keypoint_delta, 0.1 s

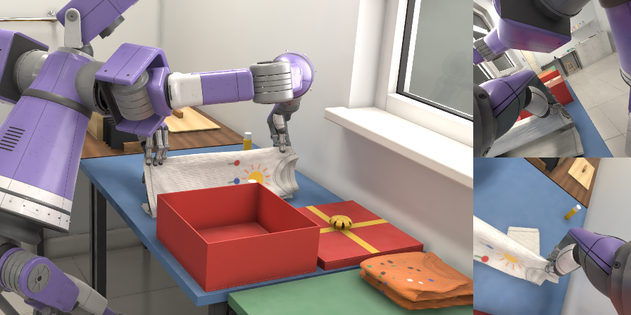R 156 619 1967, 15 94 -31, -34 34 88, 0, tips 15 37 125, 21 52 126, 4 51 127, -12 47 122. L -183 619 1799, 9 88 -46, -45 45 77, 0, tips 13 -39 125, 22 -51 126, 3 -51 125, -13 -47 122. Base. Camera 753, 2 32 95, 100 -6 0

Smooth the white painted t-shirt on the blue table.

R496510508t507548471i496471484m501483490r500500500 L495509508503500501502500500t509454472i496528485m502513493r500500500 B500500500
